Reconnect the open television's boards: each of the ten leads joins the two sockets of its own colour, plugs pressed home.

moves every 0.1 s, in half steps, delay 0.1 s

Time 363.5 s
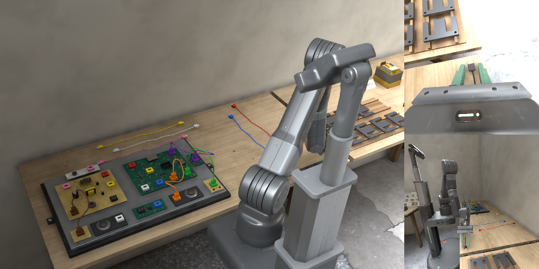C537 R643801612562574525537500407022e600672569

hold
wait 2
R498480499498498499500
R496458500496496498500
R489434499495490493500
R484420500491484486500
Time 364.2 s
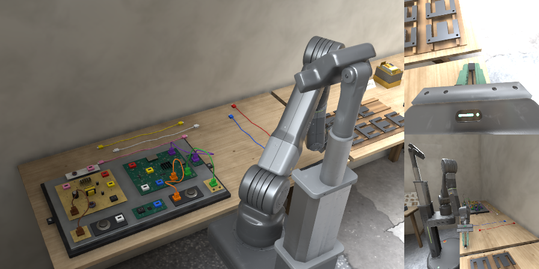C537 R643797612562574525539499408015e597669566

R478412499487478482500
R470410500484474480500
R464412499484472480500
R461416502484472480500
R456418502484472480500
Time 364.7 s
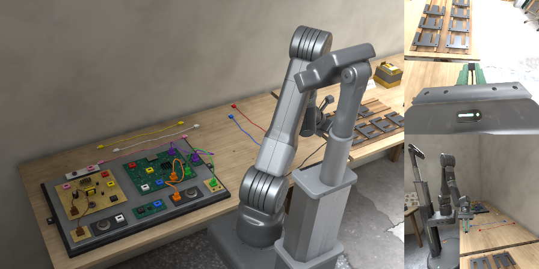C537 R636774612568567530556480419015e583655554

R452422501484470480500
R445426500484470480500
R443430501484472480500
R440436502484472483500
R437440503484470483500
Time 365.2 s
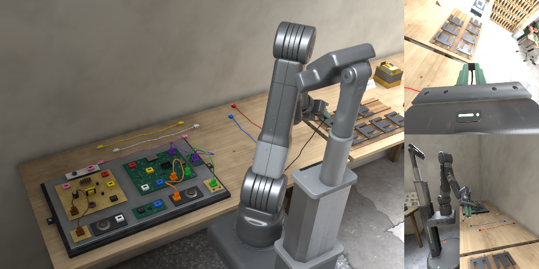C537 R623753612570560539569457442015e568645538

R436444502485470481500
R434448501485470481500
R431454502484468483500
R429458501486468484500
R428462503486470484500
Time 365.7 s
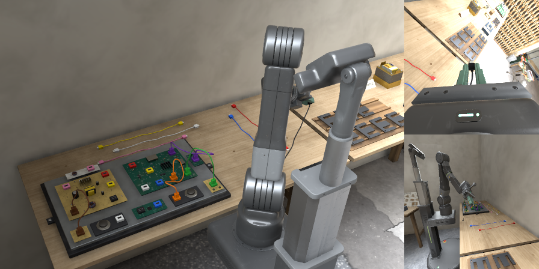C537 R605739613567554551573438470015e559641522

R428466503486470484500
R428472503486468484500
R430474504484468483500
R428476503484468483500
R428478503486468484500
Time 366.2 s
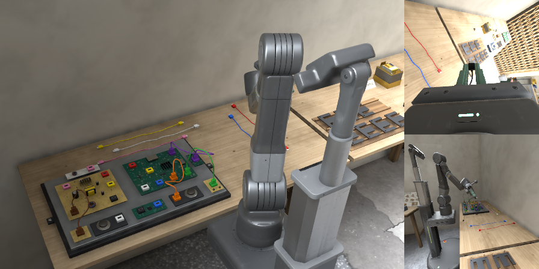C537 R585730614559552562566425501015e555639510

R428480503486470484500
R427482504486470484500
R427484504486468484500
R428486503486468484500
R427486502487468482500
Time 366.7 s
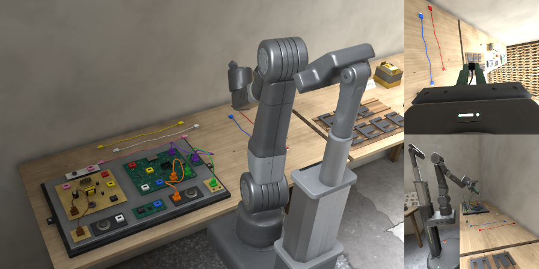C537 R565725614547552571549417529015e556639504

R426486503487470482500
R426490503487470482500
R427492504487470482500
R426490503487470482500
R426492503488468480500
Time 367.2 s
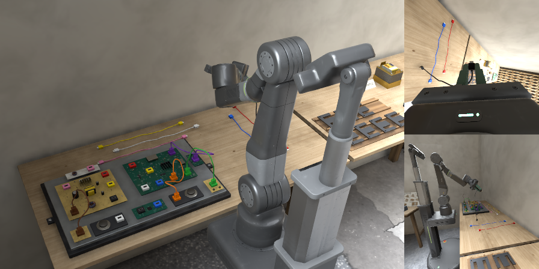C537 R545722615536554576522416549015e557639503

R424494502488468480500
R424494502488470480500
R424494502488470480500
R424496502486470479500
R421496503489470478500
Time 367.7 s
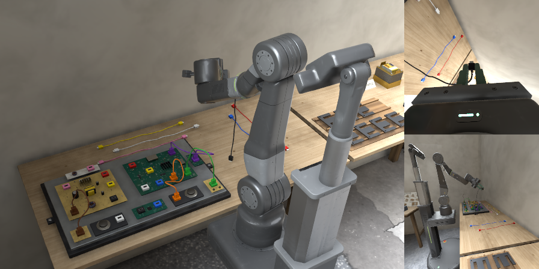C537 R524720616524558578490421561015e554639507

R418496504489470478500
R419496502489470478500
R426498503490472481500
R454498501494484490500
R485498499497494496500
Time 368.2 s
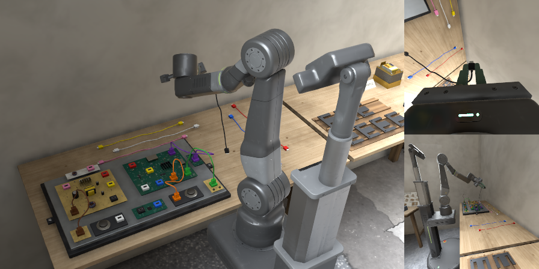C537 R503719617515562577458434562015e548640513

hold
hold
hold
R502500501
R504500502
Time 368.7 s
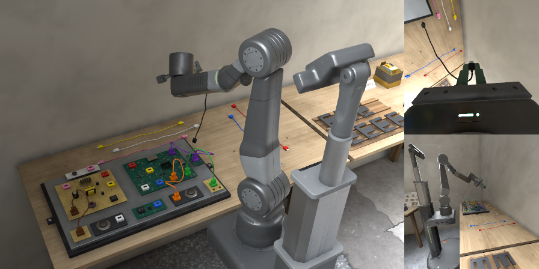C537 R501719617514563577455435561015e547640513

R504502502
hold
hold
hold
hold
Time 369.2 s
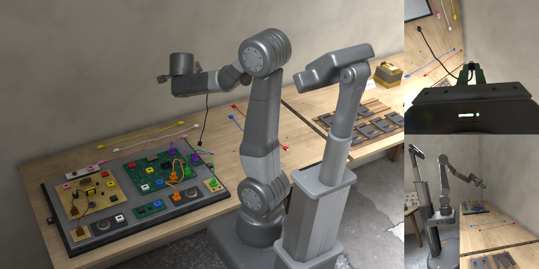C537 R501719617514563577455435561015e547640513

R465498502496488491500
R428498503492476482500
R412500503489470478500
R412500503491468479500
R415500502491468479500
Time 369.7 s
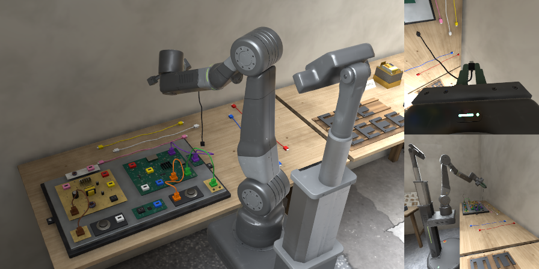C537 R488719618510566575440444557015e541641517

R413500501491470479500
R410500502492468480500
R410502504492468482500
R410502502492468482500
R410502502493468483500
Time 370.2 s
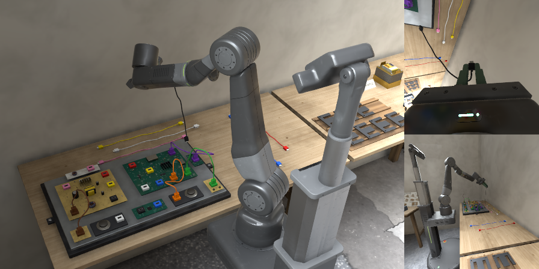C537 R464720619501571571416463539015e528645523

R410502502493466483500
R410504504493466483500
R409506501495466484500
R409508501495466484500
R411508500497464485500
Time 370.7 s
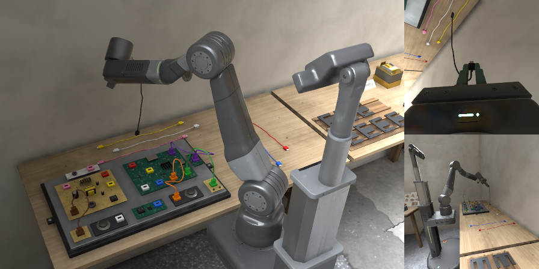C537 R438721619493576565403480512015e513651529

R411512500496464486500
R415516498496464486500
R417520494498464487500
R422528488498466487500
R432540479499472488500
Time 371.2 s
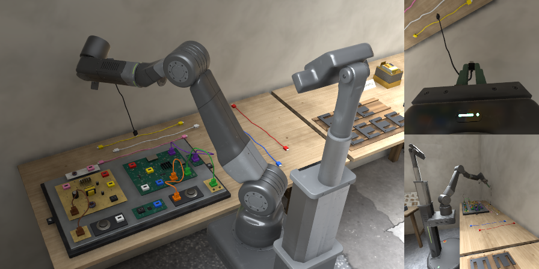C537 R414726619483580558402494480015e497661534

R457550461503486490500
R484554441508500493500
R509552423512506495500
R528546413513506493500
R540540408512504495500
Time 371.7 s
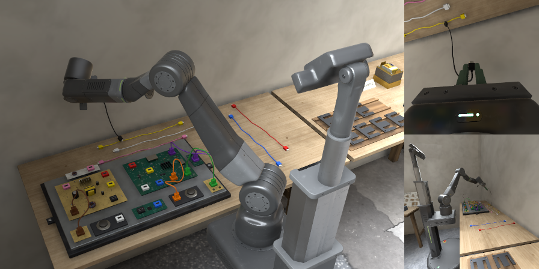C537 R404740607485579560405504470015e489666530

R543536407513502498500
R544536408512498499500
R546534409512496499500
R548532410510492503500
R547532407509490505500
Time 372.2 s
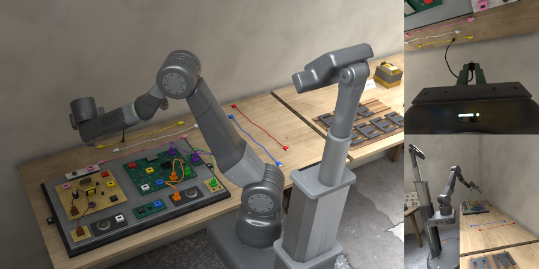C537 R415750581486571569405510471015e495659517

R547534407508490506500
R546536409505488507500
R547540412501486507500
R546544414499486506500
R542554416497486505500
